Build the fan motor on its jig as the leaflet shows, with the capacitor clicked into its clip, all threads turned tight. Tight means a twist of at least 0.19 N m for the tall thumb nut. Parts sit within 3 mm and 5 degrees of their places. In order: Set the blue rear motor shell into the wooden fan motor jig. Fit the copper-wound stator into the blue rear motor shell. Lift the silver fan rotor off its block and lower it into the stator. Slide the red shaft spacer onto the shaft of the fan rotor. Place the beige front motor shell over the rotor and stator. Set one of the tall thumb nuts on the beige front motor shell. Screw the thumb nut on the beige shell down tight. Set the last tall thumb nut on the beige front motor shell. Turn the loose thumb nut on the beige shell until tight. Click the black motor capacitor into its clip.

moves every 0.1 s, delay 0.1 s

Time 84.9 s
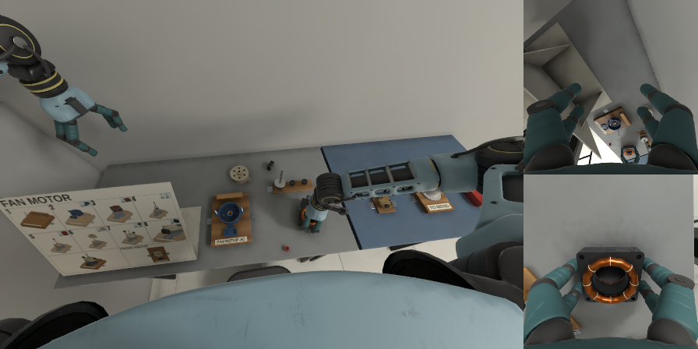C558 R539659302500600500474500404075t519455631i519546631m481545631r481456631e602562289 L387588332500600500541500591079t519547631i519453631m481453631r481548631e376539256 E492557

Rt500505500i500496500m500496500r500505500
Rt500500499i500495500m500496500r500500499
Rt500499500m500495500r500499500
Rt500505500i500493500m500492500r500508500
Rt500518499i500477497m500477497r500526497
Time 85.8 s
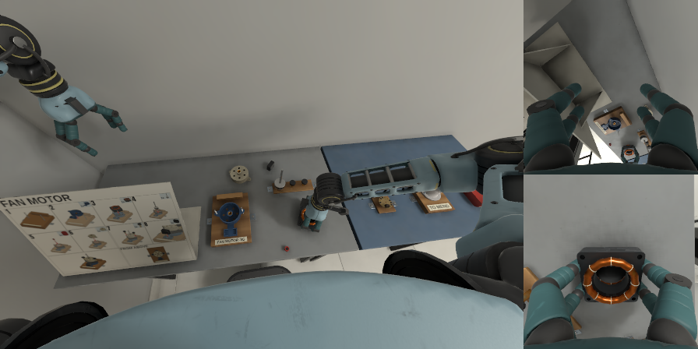C558 R539659301500600500474500404064t519461631i519541631m481540631r481461631e603562288 L387588332500600500541500591079t519547631i519453631m481453631r481548631e376539256 E492557

R500483499
R500479499
R500479499
R500479499e504490497
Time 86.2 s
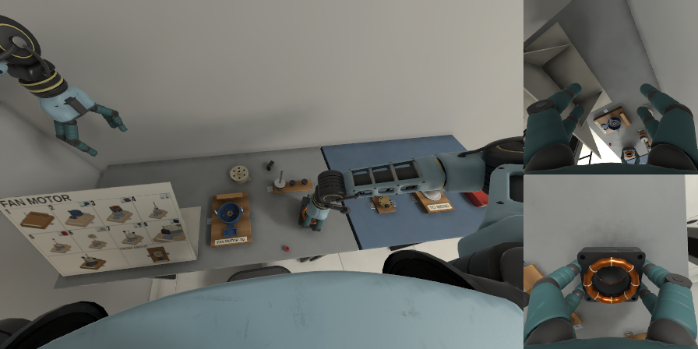C558 R540654301500600500474500404064t519461631i519541631m481540631r481461631e604560287 L387587332500600500541500591079t519547631i519453631m481453631r481548631e376539256 E492557

R500484499e502491499
hold
hold
hold
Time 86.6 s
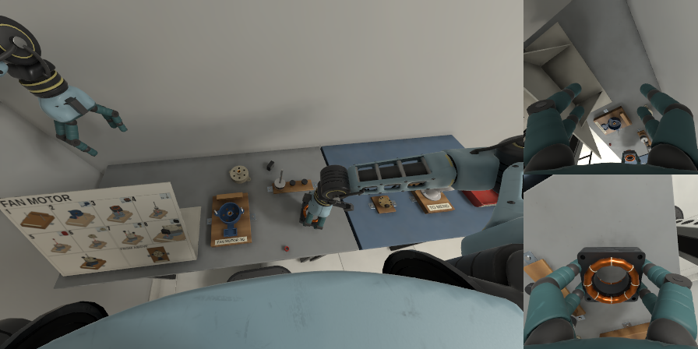C558 R540650301500600500474500404064t519461631i519541631m481540631r481461631e605558286 L387588332500600500541500591079t519547631i519453631m481453631r481548631e376539256 E492557

hold
R493485500500503500500
R483473500500506500500
R466467501500508500500
R453470500500510500500
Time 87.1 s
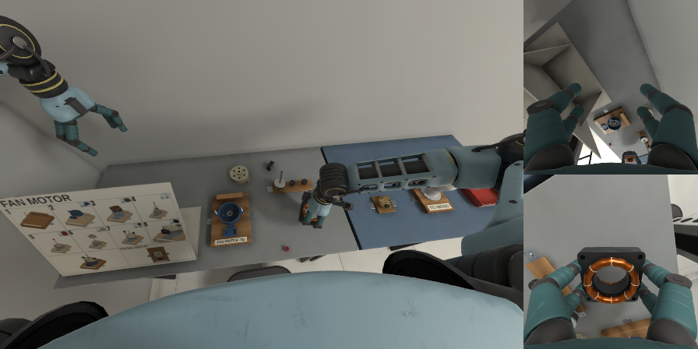C558 R536646302500600500470500405064t519461631i519541631m481540631r481461631e603557288 L387588332500600500541500591079t519547631i519453631m481453631r481548631e375539256 E492557

R442477501500510500500
R437484501500510500500e444501541
R434489501500509500500
R434492501500509500500
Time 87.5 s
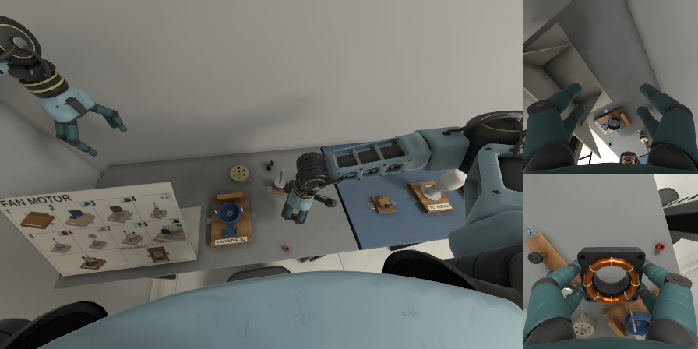C558 R518639303500600500459500409064t519461631i519541631m481540631r481461631e587557301 L387588332500600500541500591079t519547631i519453631m481453631r481548631e376539256 E492557

R434493501500509501500
R434493501500509501500
R434493501500508501500
R434493501500508501500
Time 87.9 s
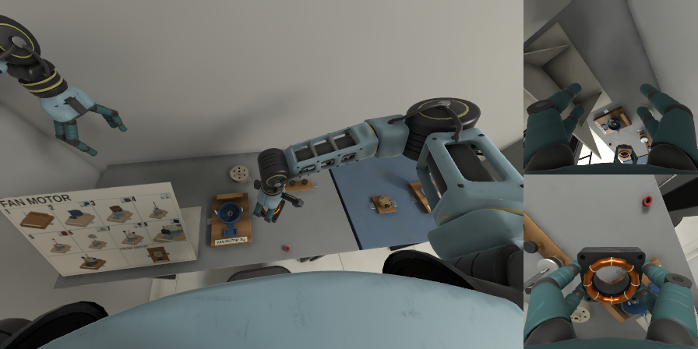C558 R496637303501600500450500413064t519461631i519541631m481540631r481461631e566560309 L387587332500600500541500591079t519547631i519453631m481453631r481548631e376539256 E492557

R435494502501509501500e437506504
R437495502501509501500e441504500
R446499501501507501500e447506496
R458503501501506501500e458508494
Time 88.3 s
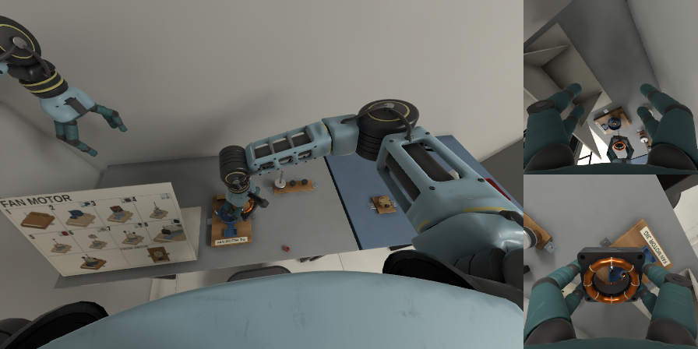C558 R478636304501600500443500418064t519461631i519541631m481540631r481461631e551562310 L387588332500600500541500591079t519547631i519453631m481453631r481548631e376539256 E492557

R475507501e474507495
R489508501e487506497
R498507500i501457488m501458488r501541487e497503499
R501503500
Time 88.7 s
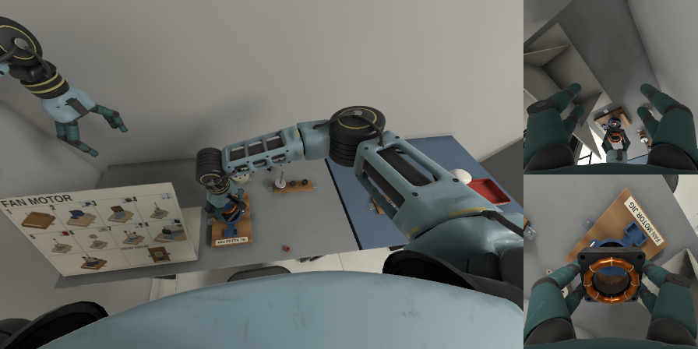C558 R466639304501600500438500421064t519461631i519541631m481540631r481461631e540565308 L388588332500600500541500591079t519547631i519453631m481453631r481548631e376539256 E492557

R501500500500500501500
R501499500
hold
Ri501458488m501458488r501541487
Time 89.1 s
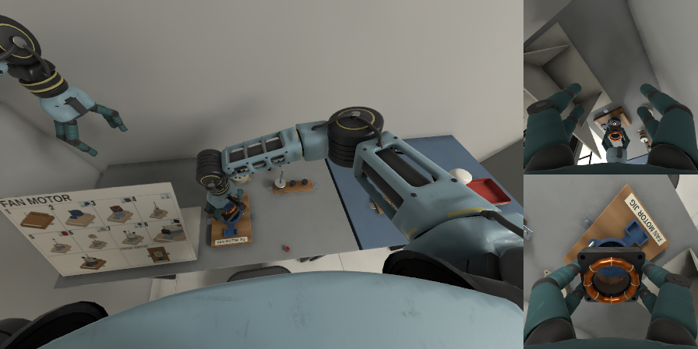C558 R466640304500600500438500421064t519461631i519541631m481540631r481461631e540565308 L388588332500600500541500591079t519547631i519453631m481453631r481548631e376539256 E492557

Ri501458488m501458488r501541487
Ri501458488m501458488r501541487
Ri501458488m501458488r501541487
Ri501458488m501458488r501541487
Ri501458488m501458488r501541487
Ri501458488m501458488r501541487
Ri501458488m501458488r501541487
Ri501458488m501458488r501541487
R502498499i501458488m501458488r501541487
Ri501458488m501458488r501541487
Ri501458488m501458488r501541487
Ri501458488m501458488r501541487
Ri501458488m501458488r501541487
Ri502458488m502458488r502541487
Ri502458488m502458488r502541487
R502498498i502458488m502458488r502541487
R502499497i502458488m502458488r502541487
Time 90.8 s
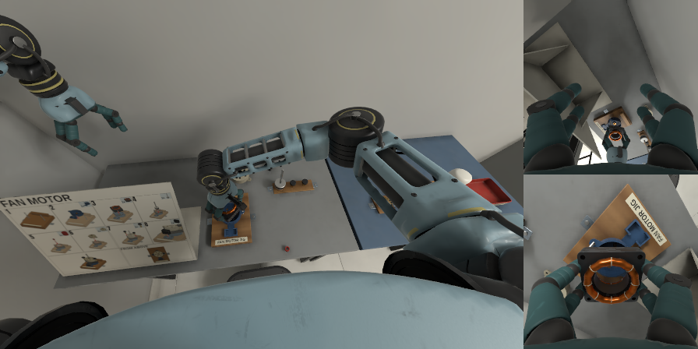C558 R466640305500600500438500421064t519461631i519541631m481540631r481461631e540565308 L388588332500600500541500591079t519547631i519453631m481453631r481548631e376539256 E492557

R502501497i502458488m502458488r502541487
R502502497i502458488m502458488r502541487
R501503498i502458488m502458488r502541487
R501505498i502458488m502458488r502541487
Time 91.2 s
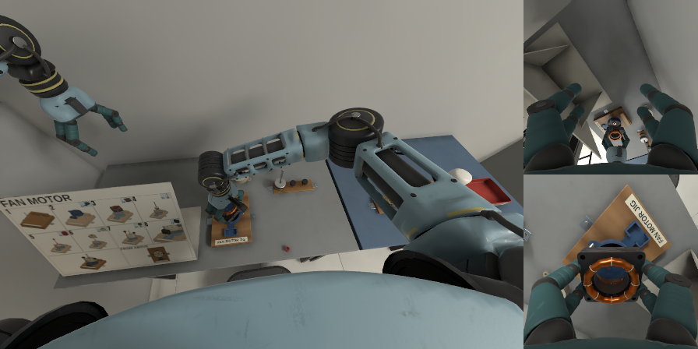C558 R467641304500600500438500421064t519461631i519541631m481540631r481461631e540565308 L388588332500600500541500591079t519547631i519453631m481453631r481548631e376539256 E492557

R501508499i502458488m502458488r502541487
R501511499i502458488m502458488r502541487
R501513499i502458487m502458487r502541486
R501514499i502458487m502458487r502541486
